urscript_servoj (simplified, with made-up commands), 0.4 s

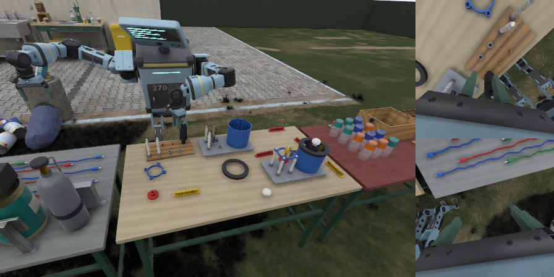R joints 67 119 -52 87 109 -90 -25, 223 -709 329, 0 0 -100, 0 -100 0, 110. L joints 119 18 -101 105 -84 79 25, 422 25 203, 0 -1 -100, -87 -49 0, 34. Torso joints 460. Base. Camera 1403 -49 833, -78 21 -59, 23 97 4
right: servoj([1.1684, 2.0747, -0.9016, 1.5254, 1.9046, -1.5701, -0.4316])
right: rq_move(0)
left: servoj([2.0694, 0.3107, -1.7640, 1.8282, -1.4703, 1.3874, 0.4311])
left: rq_move(176)
set_torso([0.460])
set_base([0.000, 0.000, 0.0000])

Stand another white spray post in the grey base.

right: servoj([1.1688, 2.0751, -0.9024, 1.5269, 1.9053, -1.5695, -0.4309])
left: servoj([2.0155, 0.0249, -1.7447, 1.5075, -1.4646, 1.4001, 0.4019])
